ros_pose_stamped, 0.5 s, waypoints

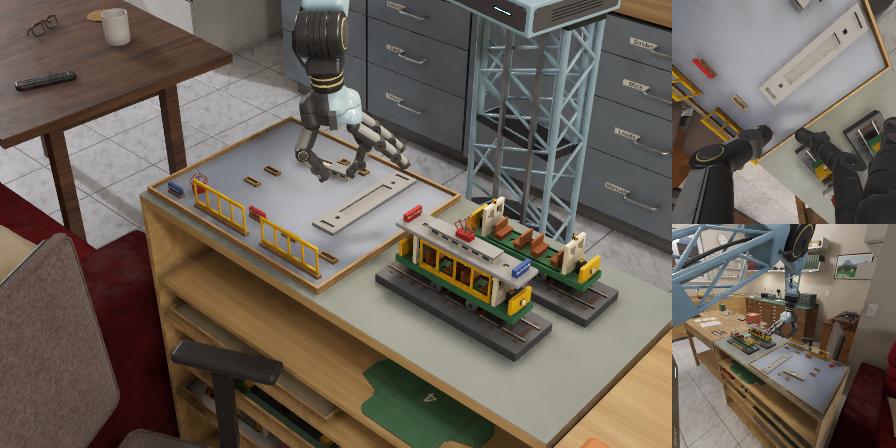R 773 357 1023, -7 4 -100, -87 48 8, 30, tips 0 -28 175, 30 124 157, 0 25 178, -30 125 157. Camera 1610 1631 1957, -45 -69 -57, -83 56 -2
pose: {position: {x: 0.7733, y: 0.3569, z: 1.0225}, orientation: {x: 0.509, y: -0.860, z: -0.036, w: 0.018}}
gripper: {position: 0.0301}
thumb: {thumb_x: 0.0000, thumb_y: -0.0282, thumb_z: 0.1754}
index: {index_x: 0.0303, index_y: 0.1244, index_z: 0.1572}
middle: {middle_x: 0.0000, middle_y: 0.0252, middle_z: 0.1779}
ring: {ring_x: -0.0303, ring_y: 0.1246, ring_z: 0.1567}

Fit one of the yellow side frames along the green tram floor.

pose: {position: {x: 0.9032, y: 0.2153, z: 0.9989}, orientation: {x: 0.746, y: -0.665, z: -0.023, w: 0.026}}
gripper: {position: 0.0307}
thumb: {thumb_x: 0.0000, thumb_y: -0.0284, thumb_z: 0.1754}
index: {index_x: 0.0303, index_y: 0.1244, index_z: 0.1571}
middle: {middle_x: 0.0000, middle_y: 0.0252, middle_z: 0.1776}
ring: {ring_x: -0.0303, ring_y: 0.1244, ring_z: 0.1568}
